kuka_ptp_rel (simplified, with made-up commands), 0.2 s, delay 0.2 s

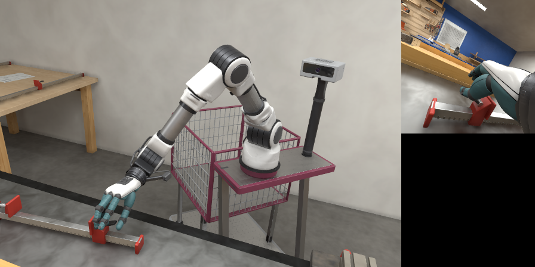R joints 62 39 -24 113 -42 -56 42, 513 -756 80, 46 -38 -81, 43 -70 57, 44, tips 27 45 122, 21 106 124, 4 103 125, -11 52 118. Camera 1208 -862 667, -82 41 -41, 42 90 6

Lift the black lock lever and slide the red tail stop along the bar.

GRIP(55.4)
SET_thumb({thumb_x 0.0, thumb_y -1.4, thumb_z 0.3})
SET_middle({middle_x 0.0, middle_y -10.7, middle_z -0.8})
SET_ring({ring_x -2.1, ring_y 8.1, ring_z 0.2})
